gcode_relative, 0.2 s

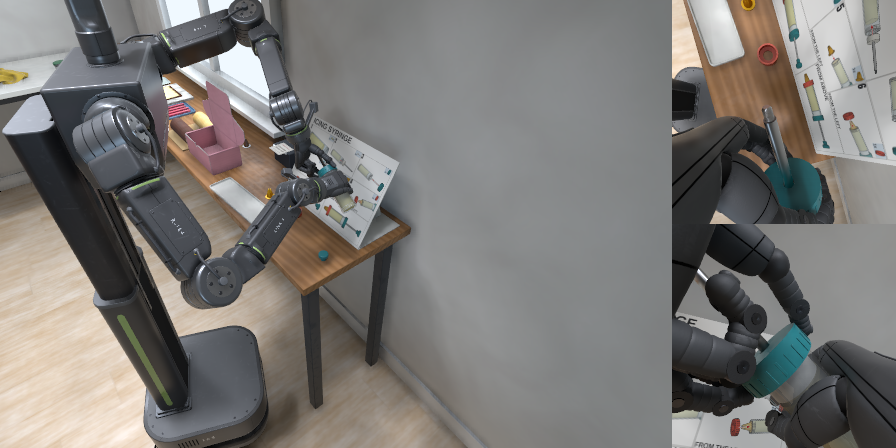R 535 -44 1096, 33 57 -76, 89 7 44, 0, tips 14 30 102, 18 47 103, 4 35 99, -11 41 100, -23 54 91. L 507 -32 1147, 68 -47 -57, 38 -44 81, 45, tips 14 -9 105, 20 -66 105, 5 -67 105, -8 -35 48, -18 -34 43. Base. Camera 283 -918 1725, 21 74 -64, 96 -27 0

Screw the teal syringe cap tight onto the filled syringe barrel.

T2 G91 G1 X0.1 Y1.1 Z0.0 A1.5 B-4.3 C-2.7 S30.3
